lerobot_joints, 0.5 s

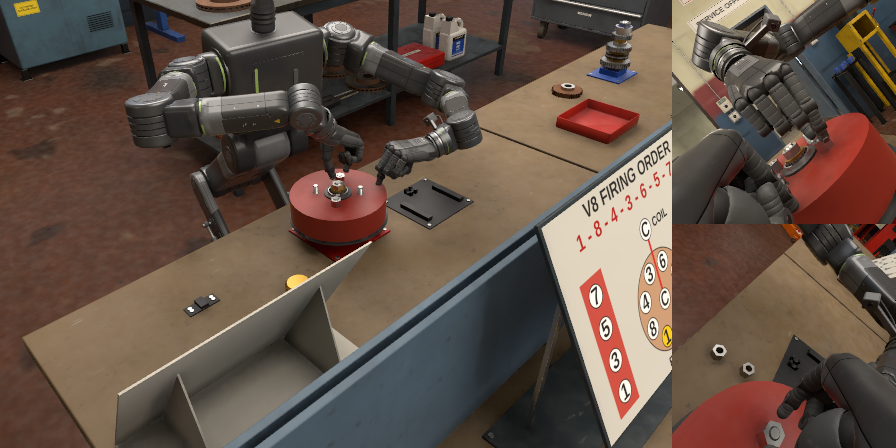R joints 107 36 -92 98 123 -64 -43, 448 -46 957, 0 0 -100, -16 99 0, 14, tips 15 26 124, 15 68 126, 6 43 74, -10 40 66, -21 39 60. L joints 77 32 -66 74 139 -68 -75, 515 23 937, -11 -59 -80, 17 78 -60, 0, tips 21 -44 81, 17 -48 125, 6 -44 74, -10 -40 66, -22 -39 60. Torso joints 214. Base. Camera 1424 -686 1639, -69 44 -58, 56 83 -3
{"right_j1.pos": 106.8, "right_j2.pos": 36.4, "right_j3.pos": -92.0, "right_j4.pos": 97.6, "right_j5.pos": 122.7, "right_j6.pos": -64.4, "right_j7.pos": -43.0, "right_grip.pos": 15, "right_thumb_x.pos": 15.1, "right_thumb_y.pos": 26.4, "right_thumb_z.pos": 124.5, "right_index_x.pos": 15.2, "right_index_y.pos": 67.6, "right_index_z.pos": 125.7, "right_middle_x.pos": 6.2, "right_middle_y.pos": 43.4, "right_middle_z.pos": 73.9, "right_ring_x.pos": -9.9, "right_ring_y.pos": 40.1, "right_ring_z.pos": 65.9, "right_little_x.pos": -21.4, "right_little_y.pos": 38.7, "right_little_z.pos": 59.6, "left_j1.pos": 76.8, "left_j2.pos": 32.2, "left_j3.pos": -65.7, "left_j4.pos": 74.3, "left_j5.pos": 139.1, "left_j6.pos": -67.9, "left_j7.pos": -75.4, "left_grip.pos": 0, "left_thumb_x.pos": 21.1, "left_thumb_y.pos": -44.4, "left_thumb_z.pos": 80.7, "left_index_x.pos": 17.1, "left_index_y.pos": -48.1, "left_index_z.pos": 124.6, "left_middle_x.pos": 5.8, "left_middle_y.pos": -43.8, "left_middle_z.pos": 74.2, "left_ring_x.pos": -9.9, "left_ring_y.pos": -40.3, "left_ring_z.pos": 65.9, "left_little_x.pos": -22.1, "left_little_y.pos": -38.7, "left_little_z.pos": 59.9, "t1.pos": 214.3, "forward.pos": 0.0, "left.pos": 0.0, "turn_left.pos": 0.0}

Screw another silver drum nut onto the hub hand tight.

{"right_j1.pos": 103.3, "right_j2.pos": 31.8, "right_j3.pos": -89.7, "right_j4.pos": 89.8, "right_j5.pos": 127.6, "right_j6.pos": -74.8, "right_j7.pos": -61.8, "right_grip.pos": 15, "right_thumb_x.pos": 15.0, "right_thumb_y.pos": 26.1, "right_thumb_z.pos": 124.2, "right_index_x.pos": 14.9, "right_index_y.pos": 66.9, "right_index_z.pos": 124.9, "right_middle_x.pos": 6.1, "right_middle_y.pos": 43.4, "right_middle_z.pos": 74.0, "right_ring_x.pos": -9.9, "right_ring_y.pos": 40.1, "right_ring_z.pos": 66.1, "right_little_x.pos": -20.8, "right_little_y.pos": 38.9, "right_little_z.pos": 58.7, "left_j1.pos": 76.6, "left_j2.pos": 32.2, "left_j3.pos": -66.0, "left_j4.pos": 74.3, "left_j5.pos": 138.7, "left_j6.pos": -67.8, "left_j7.pos": -75.5, "left_grip.pos": 0, "left_thumb_x.pos": 21.7, "left_thumb_y.pos": -44.6, "left_thumb_z.pos": 80.8, "left_index_x.pos": 17.3, "left_index_y.pos": -43.5, "left_index_z.pos": 123.4, "left_middle_x.pos": 5.8, "left_middle_y.pos": -43.8, "left_middle_z.pos": 74.1, "left_ring_x.pos": -10.0, "left_ring_y.pos": -39.9, "left_ring_z.pos": 66.4, "left_little_x.pos": -22.1, "left_little_y.pos": -38.8, "left_little_z.pos": 59.8, "t1.pos": 213.5, "forward.pos": -0.2, "left.pos": 0.0, "turn_left.pos": 0.0}
